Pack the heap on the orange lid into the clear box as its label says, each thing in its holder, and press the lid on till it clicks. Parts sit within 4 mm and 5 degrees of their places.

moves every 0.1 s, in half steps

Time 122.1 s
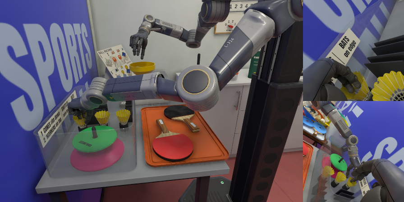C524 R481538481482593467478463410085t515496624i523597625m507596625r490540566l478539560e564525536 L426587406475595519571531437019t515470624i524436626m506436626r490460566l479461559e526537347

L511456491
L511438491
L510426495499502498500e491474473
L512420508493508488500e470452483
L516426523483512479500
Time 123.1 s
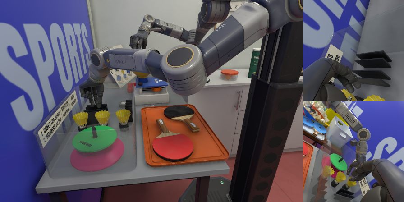C524 R481538481482593467478463410085t515496624i523597625m507596625r490540566l478539560e564525536 L438577417494600497569502428019t515470624i524436626m506436626r490460566l479461559e518526348

L507506498
L503500497
hold
Lt500503500i500497499m500497499
hold
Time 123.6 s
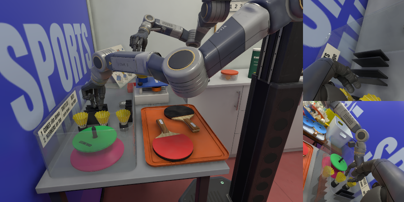C524 R481538481482593467478463409085t515496624i523597625m507596625r490540566l479539560e564525536 L439578417493600497569502428020t515471624i524436625m506436626r490460566l479461559e518527348

Li500498500m500498500
hold
hold
hold
L502512499
L501526498
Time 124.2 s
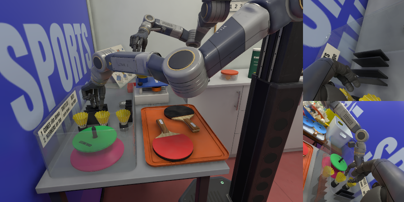C524 R481538481482593467478463410085t515496624i523597625m507596625r490540566l478539560e564525536 L439579417493600497569502428024t515473624i524434625m506433625r490460566l479461559e518527348

L498532499
L498530499500500500500
L499524502e496498513
L495516503
L493508504
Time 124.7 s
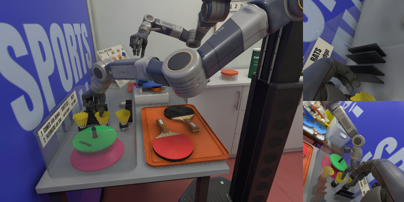C524 R481538481482593467478463409085t515496624i523597625m507596625r490540566l478539560e564525536 L437587418494600497569502428024t515473624i524434625m506433625r490460566l479461559e518528352

L492502506
L494498507
L496496505
L496496501
L496498501
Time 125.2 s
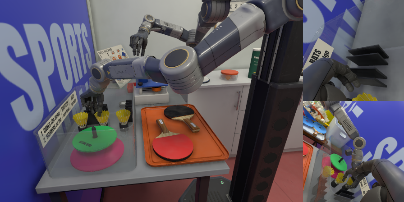C524 R481538481482593467478463410085t515496624i523597625m507596625r490540566l478539560e564525536 L435587420494600497569502428024t515473624i524434625m506433625r490460566l479461559e517527355

hold
hold
L510498495
L515498490
L513498491
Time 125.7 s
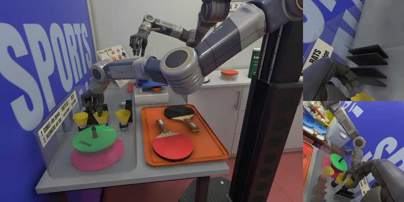C524 R481538481482593467478463410085t515496624i523597625m507596625r490540566l478539560e564525536 L436587419493600497569502428024t515473624i524434625m506433625r490460566l479461559e518528354

hold
hold
hold
L505476497
L507452498
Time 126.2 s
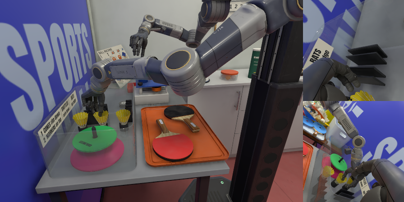C524 R481538481482593467478463410085t515496624i523597625m507596625r490540566l478539560e564525536 L437585419494600497569502428024t515473624i524434625m506433625r490460566l479461559e518528352

L505432495
L507424496499500498500
L520442502494498486500e479462500
L538470505487498473500
L565500514476498466500
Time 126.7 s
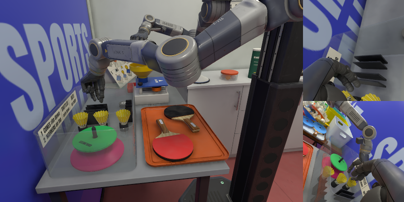C524 R481538481482593467478463409085t515496624i523597625m507596625r490540566l478539560e564525536 L442570419504600492569491429024t515473624i524434625m506433625r490460566l479461559e514520351

L585524524471498465500
L575544515480498476500
L552552500493498490500
L527536493
hold
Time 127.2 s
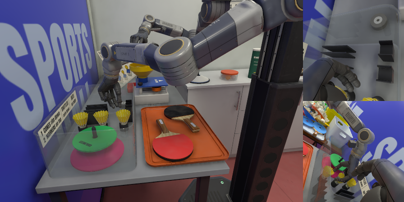C524 R481538481482593467478463410085t515496624i523597625m507596625r490540566l479539560e564525536 L458580422522595478567469433024t515473624i524434625m506433625r490460566l479461559e514522355

L503500497
hold
L502500499
L505512495e498498499
L509524492
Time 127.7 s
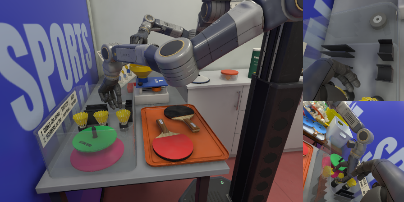C524 R481538481482593467478463410085t515496624i523597625m507596625r490540566l479539560e564525536 L458582421522595478567468433024t515473624i524434625m506433625r490460566l479461559e514522355

L507528491500500500500
L507528491
L505522497
L501516502
L496506505
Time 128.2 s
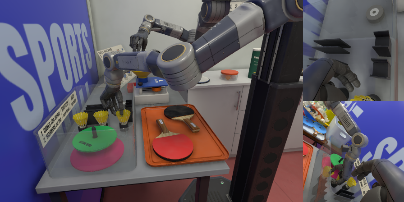C524 R481538481482593467478463410085t515496624i523597625m507596625r490540566l479539560e564525536 L459589420522595477567468433024t515473624i524434625m506433625r490460566l479461559e516525355

L494500507
L494498507
L496498505
L497498503
L497498503
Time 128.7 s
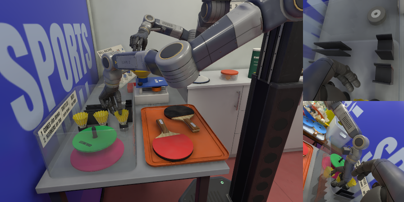C524 R481538481482593467478463410085t515496624i523597625m507596625r490540566l478539560e564525536 L457589422522595477567468433024t515473624i524434625m506433625r490460566l479461559e515524358

hold
L502498499
L509498492
L514500487
L512500489
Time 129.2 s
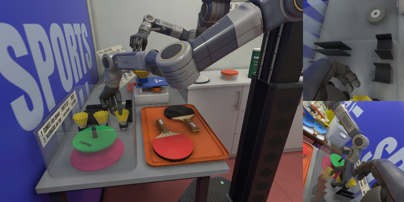C524 R481538481482593467478463410085t515496624i523597625m507596625r490540566l478539560e564525536 L458589422522595477567468433024t515473624i524434625m506433625r490460566l479461559e515525357

hold
hold
hold
R522520460505478504500t500510500i500491500m499491500 L498476501
R543540423509458505500t500514500i500488500m499487500e472510490 L495452505
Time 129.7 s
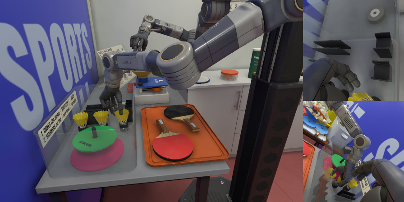C524 R483540478483593467485465408081t515499624i523594625m507594625r490540566l478539560e563526536 L458587422522595477567468433024t515473624i524434625m506433625r490460566l479461559e515524356

R548542418511448505500t500513500i500488500m500487500e463506491 L497434503
R548538428510446507500t500513500i500488500m500488500e455504489 L501422498502502499500
R547536437509444507500t500502500i500499500m500500501e451502488 L510420474510510495500
R547536445509444505500t501506500i500498500m500498500r500500499l500500499e446496486 L522424444519516491500
R544534448511444505500t500503500i500495500m500495500r500500501l501500500e444494486 L533444414527522487500
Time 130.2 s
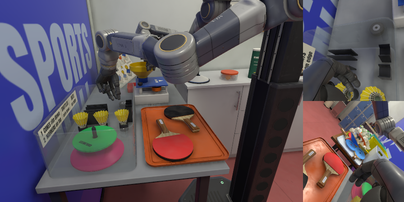C524 R496551459494595470535474410053t515514624i523581625m506581625r490540566l478539559e551527533 L459567417524596483561472426024t515473624i524434625m506433625r490460566l479461559e514519348

R543530450510444507500t500504500i500495500m500495500r500500501e440492483 L541464393534524485500
R543530452510446507500t500503500i500495500m500496500e440494479 L543474385537524486500
R545532453510446507500t500504500i500499500m500499500r500500499e439494472 L545476386539524488500
R546532455509444507500t500502500i500498500m500498500r500500499e437492467 L547476388537520494500
R546532455509444507500t500502500i500498500m500498500 L547474388535512502500
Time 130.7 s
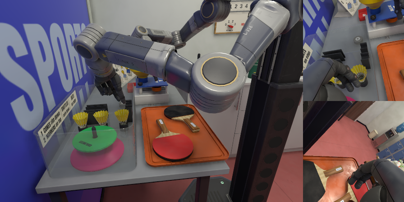C524 R508560446502598478578485440041t515520624i523575625m506575625r490540566l479539560e534525526 L471559388532594509541495409024t515473624i524434625m506433625r490460566l479461559e531528326

R546534455510446507500t500499500i500499500m500499500 L548472389530506513500e580532446
R549534454510446507500 L550470390523500521500e587530452
R554534451510446507500t500499500 L552468392516494530500e594534462
R556538449510446507500 L553464395510490536500e597534474
R559542446509446507500 L554458399505488539500e592530485
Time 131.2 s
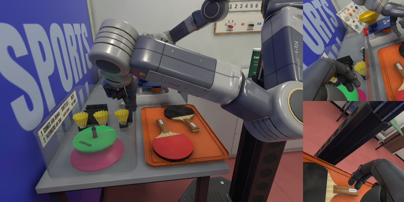C524 R522571433503599490599495487040t515519624i523574625m506574625r490540566l479539560e517524510 L484550358508595529540523411024t515473624i524434625m506433625r490460566l479461559e557538315

R562546443509446507500 L553452403503488540500e583524493
R559554446509452507500 L550448406500490537500
R553560453507462504500 L545448417499492531500
R535566471503478503500 L528466452499496518500
R518564488499492502500e505518474 L510488486
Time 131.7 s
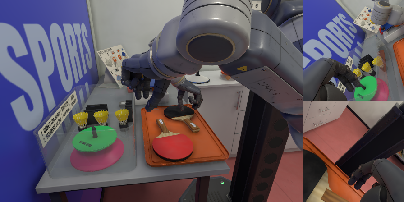C524 R536587420501600499596500526040t515519624i523574625m506574625r490540566l479539560e508529485 L495538335476593529538536415024t515473624i524434625m506433625r490460566l479461559e574543314

R506538500
R501510502498500499500
R501500502
hold
hold
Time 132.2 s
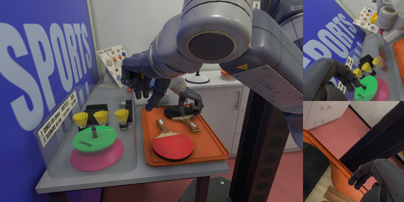C524 R537592420501600498596500527040t515519624i523574625m506574625r490540566l479539560e509530484 L494538335476593528538536415024t515473624i524434625m506433625r490460566l479461559e573542314

hold
R499498504 L501498504
L502498507
hold
R501500502
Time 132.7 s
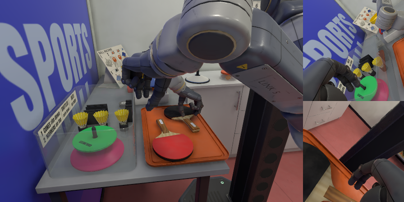C524 R536592420501600498596500527040t515519624i523574625m506574625r490540566l479539560e509530485 L494538336476593528538536415024t515473624i524434625m506433625r490460566l479461559e573542314

hold
hold
R503518503 Lt500505500i500495500m500495500
R505534504501498498500
R505536504
R503532503
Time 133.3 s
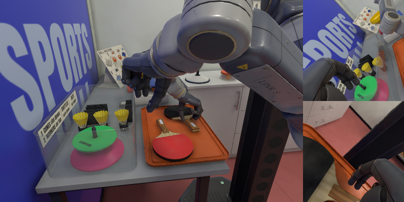C524 R537599420502600498596499528040t515519624i523574625m506574625r490540566l479539560e511532484 L494538336476593528538536415034t514478624i524429625m506429625r490460566l479461559e573542314

R504530501
R502526501
R501516502
hold
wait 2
Rt500505500i500495500m500495500
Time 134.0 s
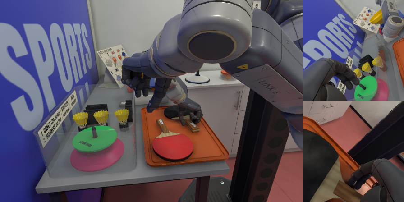C524 R537603420502600498596499528040t515519624i523574625m506574625r490540566l479539560e512534483 L494538336476593528538536415034t514478624i524429625m506429626r490460566l479461559e573542314

hold
Ri500495500m500495500
Rt500504500i500495500m500495500
Rt500504500i500495500m500495500
Rt500504500i500495500m500495500
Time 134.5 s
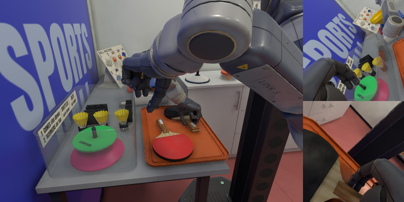C524 R537603420502600498596499528027t515525624i524566626m506566625r490540566l479539560e512534483 L494538336476593528538536415034t514478624i524429625m506429626r490460566l479461559e573542314

Rt500501500i500499500m500499500
Rt501511497i499495498m500495498r500500499l500500499
Rt502522493i499490496m500491495r500500497l500500497
Rt503529490i498486495m499487494
Rt502527491r500500497l501500497 L505514524507504496500
Rm499487495r500500497 L516542561517512490500
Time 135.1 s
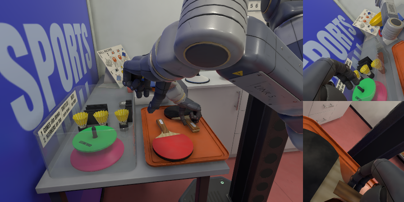C524 R537603420502600498596499528023t515527624i523564625m506565625r490540562l479539556e512534483 L495540339479592533537539416034t514478624i524429625m506429626r490460566l479461559e573543315

R503488497494498507500r500500497l501501498 L523560586529520485500e507542548
R508470488480492517500r500500497l500500498 L525564593537524486500e507542554
R512460481473486521500 L526566591541526489500e504540559
R512458479473484521500t502527490r500501497l500500498 L526566591541530493500e500536558
R511462476474482519500 L526568591540532499500e495528553
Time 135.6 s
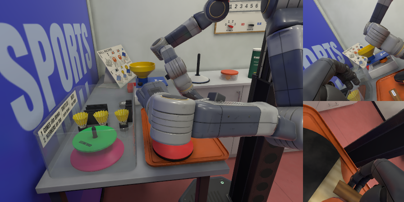C524 R539595415487597478591520536023t516527624i523565625m506565625r491540558l479539553e511531487 L502558366501575567521565427034t514478624i524429625m506429626r490460566l479461559e575555331

R510468474474480518500 L526568591538534507500
R508472473477478516500i499486496r499501499l500501499 L528566591534536512500
R508476471480476513500 L527566593529534515500
R507478469481474509500 L527566593523530515500
R504482466481474507500r500501499l500501499e487486480 L529564594518528516500
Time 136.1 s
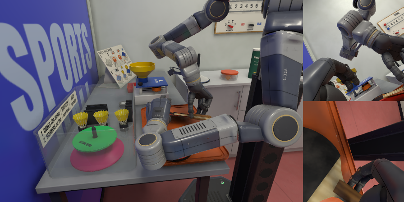C524 R540587405484588455578539549023t516527624i524565625m506565625r490541557l479540552e509529485 L510576392518554582492584447034t514478624i524429625m506429626r490460566l479461559e570559341

R501488473488480507500e488488482 L525548572511520512500
R503494488495490503500 L512522532
R502498499
hold
R502500501499500502500
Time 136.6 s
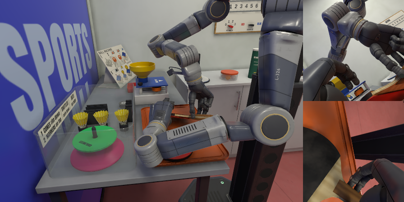C524 R540586403486586451574543553023t516527624i524565625m506565625r490542556l478541551e507527482 L512581399521552583486585450034t514478624i524429625m506429626r490460566l479461559e567559343

L502498501500500500500
hold
Rt500527490r500501500l500501500 L504506509499498502500
L507516527499496502500
L510522536501496502500
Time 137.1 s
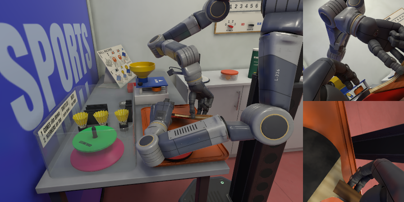C524 R540587403485586451574543552023t516527624i524565625m506565625r490543556l478542551e507527482 L513583403519552583486585450034t514478624i524429625m506429626r490460566l479461559e568560344

R501498502 L510520536
L508518531500498500500e503502505
L508516529e501500502
L507512521
L505506510
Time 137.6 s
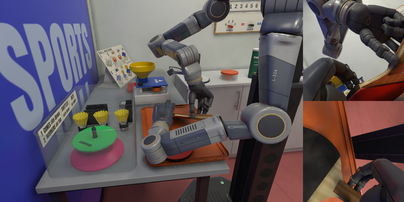C524 R540586403485586451574543552023t516527624i524565625m506565625r490543556l478542551e507527483 L515588410518552584486586450034t514478624i524429625m506429626r490460566l479461559e569560347

Rt499527490i498485495 L503500503
hold
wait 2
Lt501496500i500504500m500505500
Li500505500
Lt500496500i500505500m500506500
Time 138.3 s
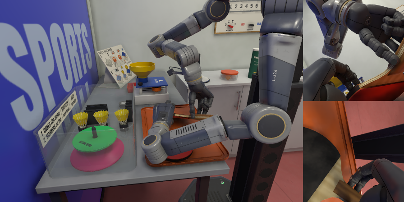C524 R540586403485586451574543552023t516527624i524565625m506565625r490543556l478542551e507527483 L515588410518552584486586450028t515475624i524432625m506432626r490460566l479461559e569561347

Lt500497500i500505500m500506500
Lt500497500i500505500m500506500
Lt500497501i500506500m500506500
Lt500496500i500506500m500506500
Lt500496500i500506500m500506500
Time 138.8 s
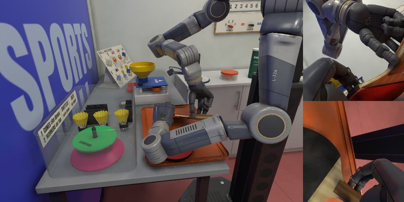C524 R540586403485586451574543552023t516527624i524565625m506565625r490543556l478542551e507527483 L515588410518552584486586450015t515470625i524440626m506441626r490460566l479461559e569561347

Lt500495500i499506500m500501500
Lt500495500i499503500m500499499
Lt500494498i499504498m500505498
Lt501488495i498507496m499509496r500500497l500500498
Rt498527490m500488495 Lt502483493i498511495m499512495
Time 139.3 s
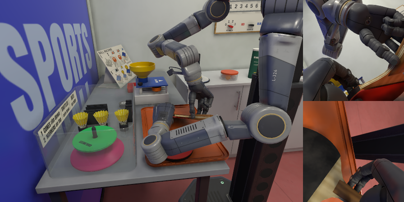C524 R540586403485586451574543552023t516527624i524565625m506565625r490543556l478542551e507527482 L515588410518552584486586450009t515468624i524443625m506444625r490460565l479461559e569561347

Lt502482494i498509497m499509496r500500497l501500497
Lr500500497
Ll501500498
Lm500509496r500500497l500500498
hold
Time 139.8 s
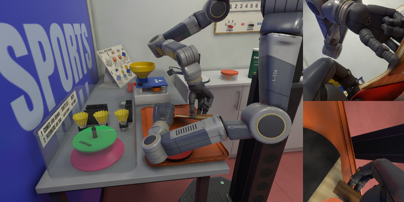C524 R540586403485586451574543552023t516527624i524565625m506565625r490543556l478542551e507527483 L515588410518552584486586450008t515467624i523444625m506444625r491460561l479461555e569561347

Lr499500497l500500498
R502500501t499514496i499493498m500494498
Rt501500500i500499500m500499500 Lt501483494r500499498l500499498
Rt500499500i500502500m500501500
Rt500498500i500503500m500503500
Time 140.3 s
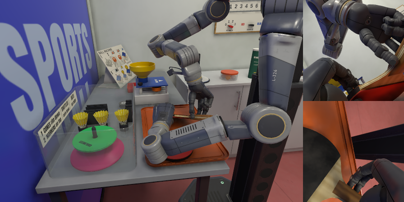C524 R540587403485586451574543552027t516524624i524566625m506566625r490543556l478542551e507527482 L515588410518552584486586450008t515467624i523444625m506444625r491459557l479460552e569561347

R502498501500500500500t499498500i500504500m500504500 Lr499499499l500499499
Rt499493500i500507500m500508500r500499502l500499501
Rt499492500i500509500m500509500r500499504l501498505
Rm500507500l500499503 Lt503482494r500498499l500499499
Rt500498500r500499506l501499505
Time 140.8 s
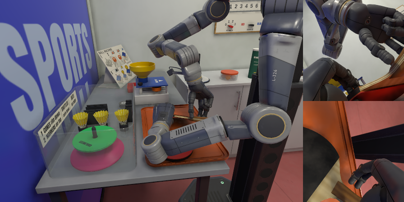C524 R540586403485586451574543553045t515516624i524576625m506576625r490542560l478541555e507527482 L515588410518552584486586450008t514468624i523445625m506444625r490458556l478458551e569561347

Rl501499504
Rr500499505
Rr500500502l500500502
R501482513501504498500r500500502l500500501
R501450534500510494500
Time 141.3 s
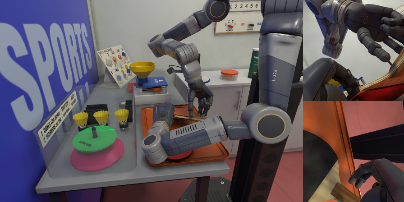C524 R540583405485586451575542551046t515516624i524577625m506577625r490541566l479539559e507527484 L515588410518551584486586450008t514468624i523445625m506444625r490457556l478458551e569561347

R488434551499522487500 L500480500497498503500
R463440558500538479500l500500501 L501450498493494504500
R446452557499548473500 L498424491485490508500
R440464551500550471500 L491410481478486512500
R439472545501552473500e541496568 L486402469471482515500
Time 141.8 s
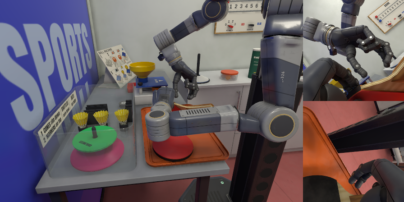C524 R527569420487589456596522516046t515516624i524577625m506577625r490541566l478539560e515525506 L512571407506564577485576437008t514467624i523445625m506444626r490457556l478458551e576562350

R440474541501552475500 L482398460468478518500
R443476540501552475500 L478398454465476519500e489490459
R449476541503554476500 L477398456463478521500e473480436
R451476542502554480500 L479398459465478521500e457468423
R454474543499554481500 L478398460467480522500
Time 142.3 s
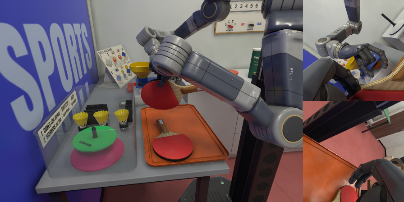C524 R512563432487592464594500465046t515516624i524577625m506577625r490541566l478539560e527525520 L505544393477585548490547412008t514467624i523445625m506444626r490457556l478458551e572558338

R458474546497554480500 L476400462469482520500
R457474548497556480500e549500533 L469400462473482521500
R459474549497556482500e549498533 L459404469476484520500
R462472552496554484500e552500529 L448410479478486519500
R464472554494554484500e554502524 L434424498480488519500
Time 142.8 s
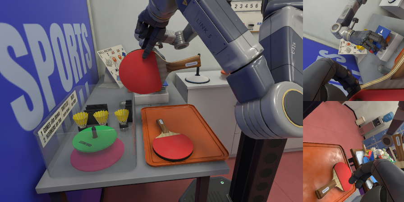C524 R500555445486594468562483423046t515516624i524577625m506577625r490541566l478539560e541526530 L492518384455587520497522402008t514467624i523445625m506444626r490457556l478458551e551538317

R463470556494556484500e554502522 L419446522482490518500
R466470561492556485500e555500520 L413472544485490516500
R465466565492554485500 L413496558487490515500
R465464571490554485500 L418518568488492513500
R465460579490554485500 L425534574490494514500
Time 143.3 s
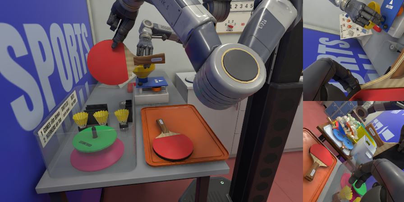C524 R489546464483593468510470405046t515516624i524577625m506577625r490541566l478539560e557526535 L467515398443582504504508400008t515467624i523445625m506444626r490457556l478458551e531523321

R465456586489552487500e542486514 L429542575492494512500e459494549
R463454591489548487500e531476515 L433544574493494510500e460492551
R471464573493534490500e516480511 L433546574493496509500
R487482532497516497500e503492505 L433548574494498507500
R499496504500504500500 L433550572496498507500
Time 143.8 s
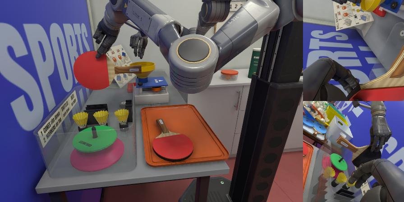C524 R481538481482593467478464410046t515516624i524577625m506577625r490541566l478539560e565522538 L446527419437578497507502400008t515467624i523444625m506444626r490457556l478458551e519520337

L435552567496498507500
R504498495 L447558555496498505500
L463568541499498504500
L480576526
L493578509
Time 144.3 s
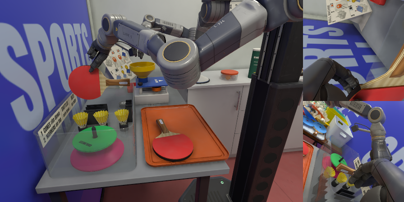C524 R481538481482593467478464409046t515516624i524577625m506577625r490541566l478539560e565522538 L434544432435576494509500400008t515468624i523444625m506444626r490457556l478458551e515523351

L501558498e512520503
L503526497
hold
hold
hold
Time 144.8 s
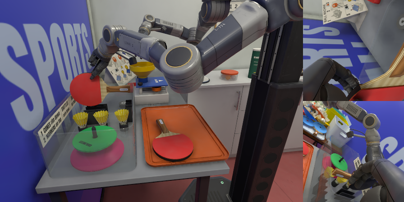C524 R481538481482593467478464409046t515516624i524577625m506577625r490541566l478539560e565522538 L434550432435575494509500400008t515468624i523444625m506444626r490457556l478458551e517525351

hold
L503498497
R504498495 L504498493
hold
hold
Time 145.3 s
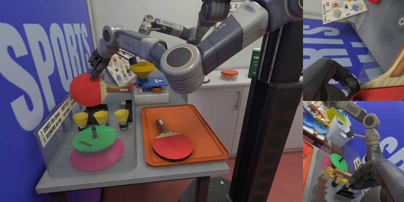C524 R481538481482593467478464409046t515516624i524577625m506577625r490541566l478539560e565522538 L434550431435575494509501400008t515468624i523444625m506444626r490457556l478458551e517526350

R503498497
hold
hold
L501508498503504497500
L498518499508508494500i499507497
